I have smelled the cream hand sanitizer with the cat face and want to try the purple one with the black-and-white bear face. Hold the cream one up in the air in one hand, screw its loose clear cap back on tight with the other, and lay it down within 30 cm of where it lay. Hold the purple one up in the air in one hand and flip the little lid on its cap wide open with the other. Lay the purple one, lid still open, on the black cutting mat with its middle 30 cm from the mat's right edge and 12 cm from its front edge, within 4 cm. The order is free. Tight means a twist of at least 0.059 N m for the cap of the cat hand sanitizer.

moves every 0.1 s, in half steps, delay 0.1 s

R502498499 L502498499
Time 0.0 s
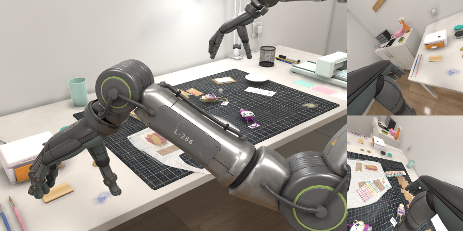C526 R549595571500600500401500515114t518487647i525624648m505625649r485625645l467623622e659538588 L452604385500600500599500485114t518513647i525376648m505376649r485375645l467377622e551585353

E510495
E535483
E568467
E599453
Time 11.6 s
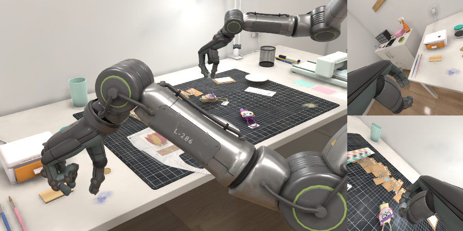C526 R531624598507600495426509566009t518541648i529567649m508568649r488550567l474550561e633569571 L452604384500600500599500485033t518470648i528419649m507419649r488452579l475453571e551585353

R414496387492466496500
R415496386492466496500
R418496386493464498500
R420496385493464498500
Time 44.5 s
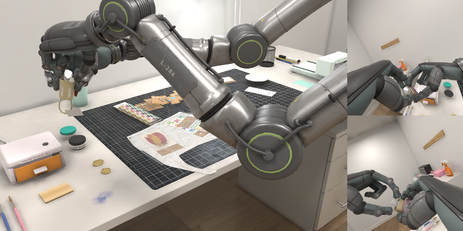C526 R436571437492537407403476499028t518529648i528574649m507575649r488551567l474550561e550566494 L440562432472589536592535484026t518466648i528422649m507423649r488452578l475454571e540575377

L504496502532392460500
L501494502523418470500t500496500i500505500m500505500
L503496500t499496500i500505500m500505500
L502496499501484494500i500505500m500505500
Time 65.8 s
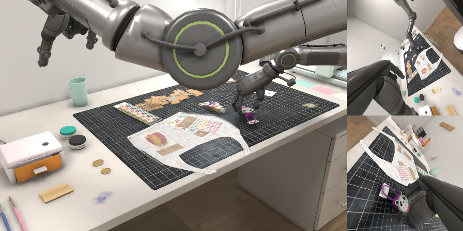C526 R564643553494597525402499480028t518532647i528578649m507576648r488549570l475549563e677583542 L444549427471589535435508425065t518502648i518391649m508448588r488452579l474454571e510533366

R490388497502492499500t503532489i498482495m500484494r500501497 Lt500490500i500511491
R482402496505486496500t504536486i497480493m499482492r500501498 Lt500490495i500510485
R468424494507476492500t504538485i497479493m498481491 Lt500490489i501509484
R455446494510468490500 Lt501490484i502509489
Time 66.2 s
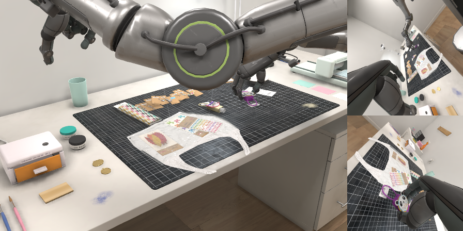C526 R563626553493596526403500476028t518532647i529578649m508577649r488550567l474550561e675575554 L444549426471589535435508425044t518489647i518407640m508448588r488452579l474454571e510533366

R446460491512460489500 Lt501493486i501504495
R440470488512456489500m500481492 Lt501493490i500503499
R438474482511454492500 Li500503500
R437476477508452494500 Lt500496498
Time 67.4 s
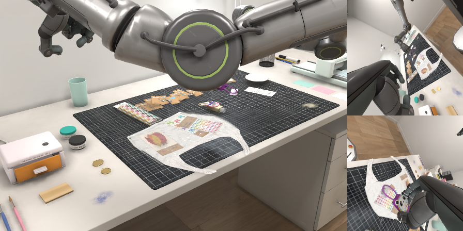C526 R532612541478593529446514417027t518532647i529578649m507576648r488551567l474550560e634582558 L443549427471589535435508425021t520472628i520418630m508448588r488452578l475454571e510533366

R437480447497454510500
R438482445498454511500
R439482443498454514500
R440482440498454514500
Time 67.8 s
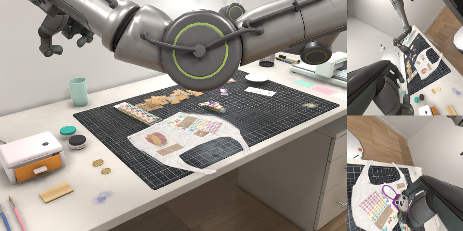C526 R521609533467592521469511405027t518532647i529578649m507576648r488551567l474550560e621584554 L443549427471589535435508425021t520471628i520417630m508449588r488452579l475454571e510533366

R441482439497454515500
R443482438495454516500
R444484437495456519500
R446484436495456519500
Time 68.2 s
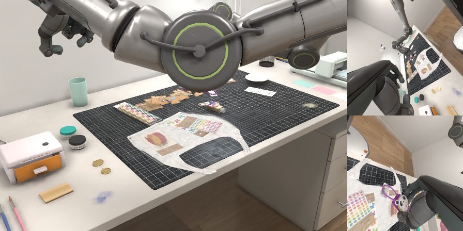C526 R510607523455589509495508400027t518532647i529578649m507576648r488551567l474550560e609586548 L443549426471589535435508425021t520471628i520417630m508449588r488452579l475454571e510533366

R447484434496458521500
R448484432494458522500
R449486430493458523500 L506500501
R451486432493458523500 L510508507499502498500
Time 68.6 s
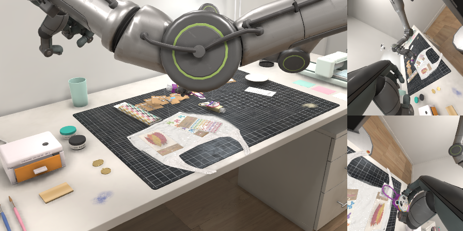C526 R500605512445583494518506402027t518532647i529578649m507576648r488551567l474550560e598586541 L443549426471589535435508425021t520471628i520417630m508449588r488452579l475454571e510533366

R453486432493458523500 L523522520498502494500
R455486431492460526500 L535538536494502489500
R459488430491460527500 L549554551493504485500
R461486429491462527500t503537485 L560568562491506482500
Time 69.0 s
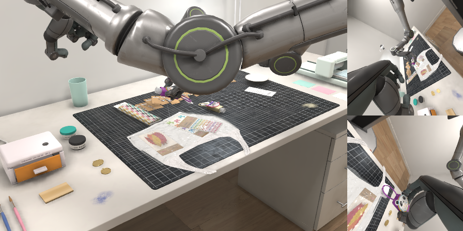C526 R492602500437574476541505409027t518532647i529578649m507576648r488551567l474550560e589586534 L446552429474590534434509425021t520471628i520417630m508449588r488452579l475454571e511535368

R462488431491462527500t502534488i497481494m499482492 L571576569490508480500
R463488428489462528500t502533488r499501499 L575578571490508480500
R465490428489462528500t501526492i498485496m500486495 L575578569489506483500
R470488427487464530500 L570574562491506484500
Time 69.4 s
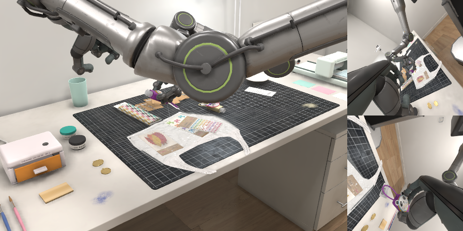C526 R485600487434562458559508420028t518532647i528578649m507576648r488551567l474550560e581585526 L457564440485594530433512427021t520471628i520417630m508449588r488452579l475454571e516542378

R473488428487464530500 L560568555493506488500
R475490428487466530500m499486494 L548562546496504491500
R475490431487468530500 L534554537
R480490437489470528500 L523546527
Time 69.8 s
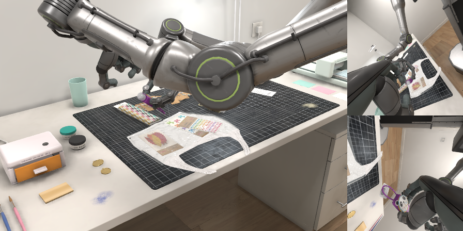C526 R479598475435547440573514433028t518531647i529578649m508576649r488551566l474550560e574583519 L467576450493596525432514428021t520471628i520417630m508449588r488452579l475454571e521549386

R484490447491476524500 L515534519
R491494462493482518500 L510522513
R496494475 L506512508
R499496488498494504500
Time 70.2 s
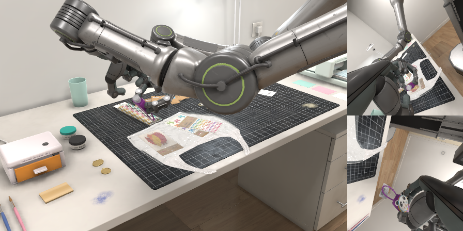C526 R476597465439534428579522443028t518531647i529578649m507576648r488551566l474550560e569581514 L470583454494597525432514429021t520471628i520417630m508449588r488452579l475454571e524552389

hold
hold
hold
hold
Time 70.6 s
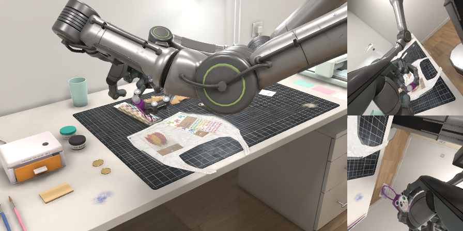C526 R476596464441532426580522445028t518531647i529578649m507576648r488551566l474550560e568580513 L470584455494597525432514428021t520471628i520417630m508449588r488452579l475454571e524552390

hold
hold
L506498498
hold
Rt503527492
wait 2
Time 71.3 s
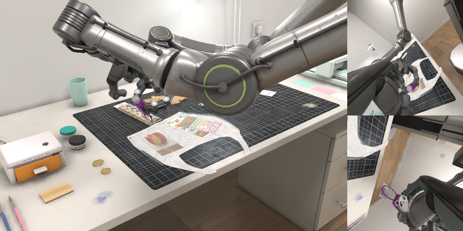C526 R476596464440532426580522445028t518531647i529578649m507576648r488551566l474550560e568580513 L470584455494597525432514429021t520471628i520417630m508449588r488452579l475454571e525552390

L502502499503500498500
L503510500508500494500
L504520502513500490500
L504528505517500489500
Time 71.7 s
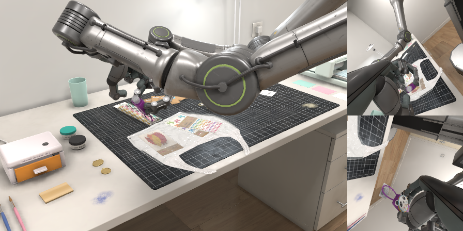C526 R476596464440532426580522445028t518531647i529578649m507576648r488551566l474550560e568580513 L470585455495596526432516429021t520471628i520417630m508449588r488452579l475454571e524552390

L501532502517500489500
L499528498514500492500
L495522494509500496500
L493514490
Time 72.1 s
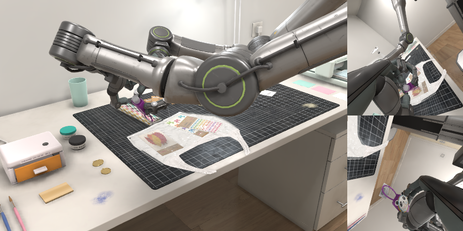C526 R476596464440532426580522445028t518531647i529578649m507576648r488551566l474550560e568580513 L470590456501594535433526431021t520471628i520417630m508449588r488452579l475454571e524552388

L494506489
L496500491
R503496498t502531490i497483495m499484493 L498494491
Rt503535488i497481494m499482492 L497490490i500502499
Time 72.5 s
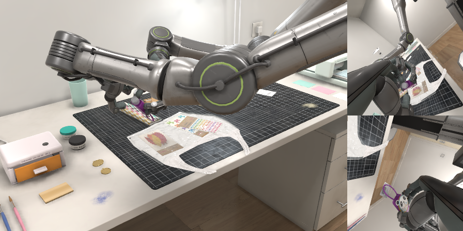C526 R476597464440533427580522445028t519531647i529578649m507576649r488551566l474550560e568580513 L469592455502593537433529431021t520471628i520416630m508449588r488452579l475454571e523551387

Rt503538486i497479493m499480491 L497486487i500503499
L496484485
L498484484i500504499
L495482484
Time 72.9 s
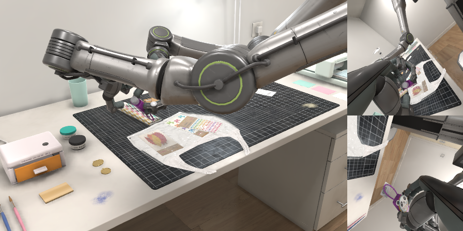C526 R476596463440532427580522445027t518531647i528577649m507576649r488551566l474550560e567580513 L468591454502593537433528431022t520471628i519414631m508449588r488452579l475454571e522550386

L495480484i501506497
L494480482i501508496
L497480482
Rt508539486m499479490 L497482482i502510495
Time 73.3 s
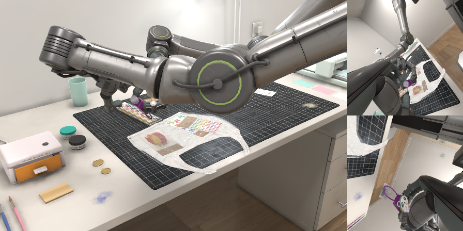C526 R475595463440532426580523445027t515531647i528577649m507576649r488551566l474550560e567580513 L467589452502593536433528431023t520471628i519412632m508449588r488452579l475454571e522550385

Rt506536487i497482494m499482491 Li500501500
Rt504529491i497486496m500485493 Li499497501m500499500
Rt503528492m500486494 Li499496502
Ri498486496
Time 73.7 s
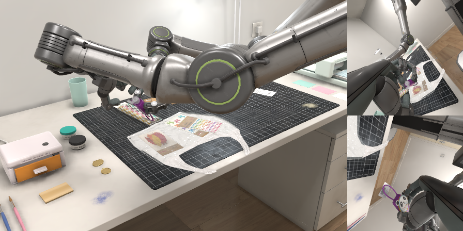C526 R476596464440532426580522445028t518531648i528577649m507575648r488551566l474550560e568580513 L466587450502593537433528431019t520471628i520420628m508449588r488452579l475454571e521549384

Rm499487494
hold
L504498499
L504502502
L505508506503498500500
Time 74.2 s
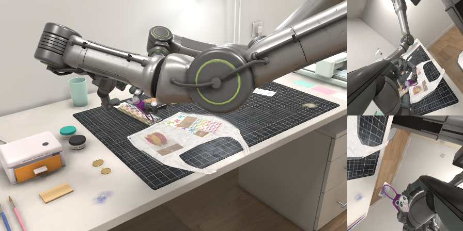C526 R476596464440532426580522445028t519531648i528577649m508575648r488551566l474550560e568580513 L466587450502593537433528431021t520471628i520417630m508448588r488452579l475454571e521549384

L504516512504496502500
L503522510
L500524507502498503500
L496522501
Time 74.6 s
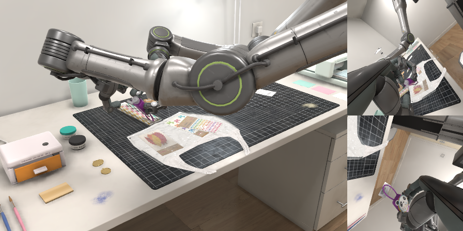C526 R476596464440532426580522445028t519531648i528577649m508575648r488551566l474550560e568580513 L466590452501592538434529431021t520471628i520417630m508448588r488452579l475454571e521550385

L495516496
L492514493
L493510490
L494508489
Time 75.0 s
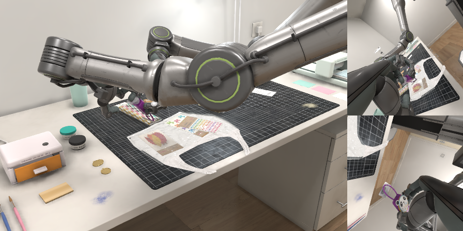C526 R476596464440532426580522445028t519531648i528577649m508575648r488551566l474550560e568580513 L464594452500592539434529431021t520471628i520417630m508448588r488452579l475454571e521549385

L497506492
hold
L502500496
Rt501528491
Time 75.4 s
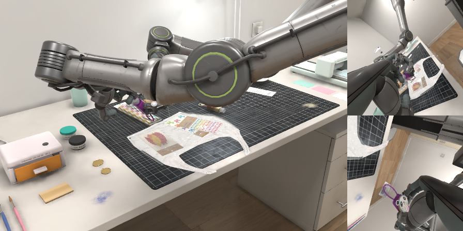C526 R476596464440532427580522445028t519531648i528577649m508575648r488551566l474550560e568580513 L463595451500592539434529431021t520471628i520417629m508448588r488452579l475454571e520546385

hold
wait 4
L507498500
hold
hold
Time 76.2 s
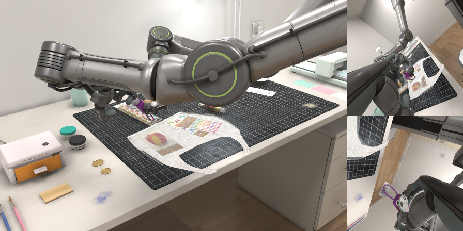C526 R476596464440533427580522445028t519531648i528577649m508576648r488551566l474550560e568580513 L463595451500592538434529431021t520471628i520417629m508448588r488452579l475454571e520546385

Rt501529491m499485494
Rt501533489i498483495m499483493
Rt502537486i498481494m499482491
Rt502536487i498482494
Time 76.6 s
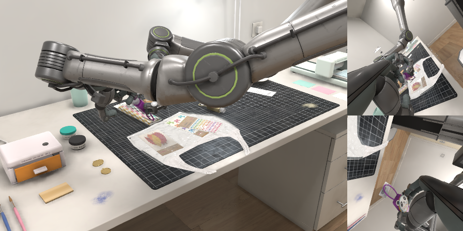C526 R476596464441533427580522445028t518531648i528577649m507576649r488551566l474550560e568580513 L463595451500592538434529431021t520471628i520418629m508448588r488452579l475454571e520547385

Rt501529491i498486496m499485493 L505492496
Rt500521494i498490497m500489495r500501499l500501499 L502486493
Rt500514497i498493499m500492497 L498470481
R503498500t500512497i499494498m500493497 L491456469
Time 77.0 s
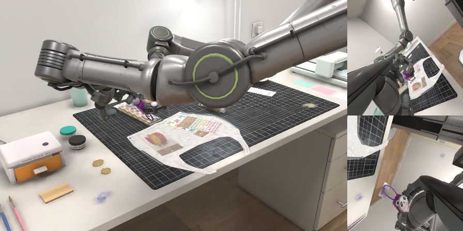C526 R476596464440532426580522445028t518531648i528578649m508576648r488552566l474550560e568580513 L463594451500592538434529431021t520471628i520417629m508448588r488452579l475454571e520547385

R507498510500504500500t500511498i499494499l500499501 L484442457
R513500523499506498500t500511498m499494498 L481438452
R525504546496512498500t500511498i499495499 L484444457
R535508569495518496500t500511498m500495498l501500500 L489458466
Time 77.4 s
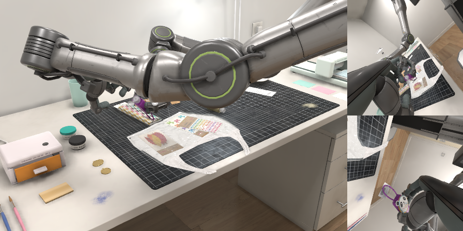C526 R477597466439532428579522443030t517530648i528578649m508576648r488552566l473550560e569581514 L460586444500592539434529431021t520471628i520417630m508448588r488452579l475454571e518545381

R548510592494524495500t500510498r500499500 L495474481
R558512606495528494500i500496499
R567512615495530494500t500511498
R575512614494530492500t500512498i499495499m499494498 L503496498
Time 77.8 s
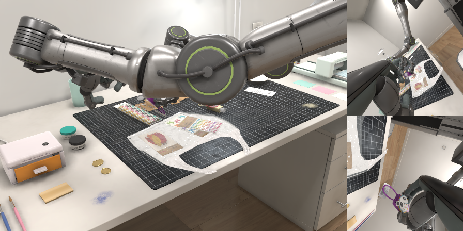C526 R484599481431533436571518432030t517530648i528578649m508576649r488551566l474550560e580585524 L459582441500592539434529431021t520471628i520417630m508448588r488452579l475454571e516543378

R579512611494528492500t500513497i499494498m499493497
R583512605496528491500t501514497
R588512602497526492500
R591510599498526491500
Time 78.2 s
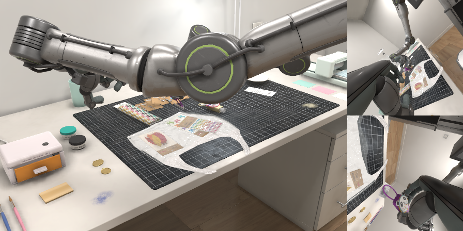C526 R496601500423535447560512421029t518530648i528578649m507576648r488551566l474550560e599587539 L459581441500592538434529431021t520471628i520417630m508448588r488452579l475454571e516542378

R596510596498524491500
R598510592498524491500 L505498496
R601512586498524491500
R604512584500524490500
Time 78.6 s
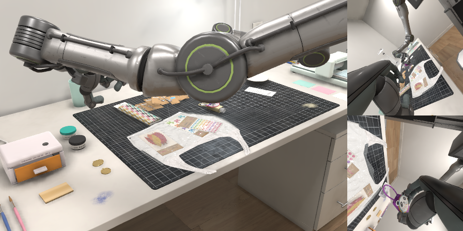C526 R511603517418539458548509413029t518530648i528578649m507576648r488551566l474550560e620585552 L459581441500592538434529431021t520471628i520417630m508448588r488452579l475454571e516542378

R607512582500524490500
R609512578500522490500
R613512572499522488500
R616512570500522487500
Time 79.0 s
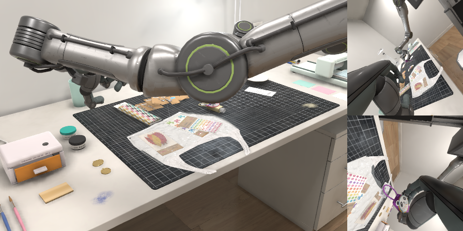C526 R528606532416544469537506407029t518530648i528578649m507576648r488551566l474550560e642577563 L459582441500592538434529431021t520471628i520417630m508448588r488452579l475454571e516542378

R618512566499522486500
R620512562499522486500
R622514555501522484500
R624514551499520483500
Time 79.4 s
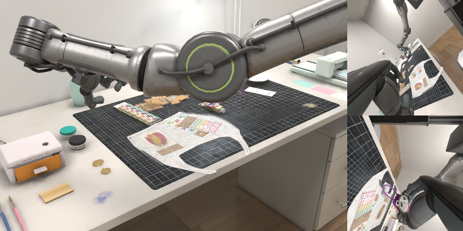C526 R548609543416551480525502403029t518530648i528578649m507576648r488551566l474550560e663564571 L459582441500592538434529431021t520471628i520417630m508448588r488452579l475454571e516542378

R627514544498520481500
R627514541499520478500
R629514535499520478500
R630514529499522476500
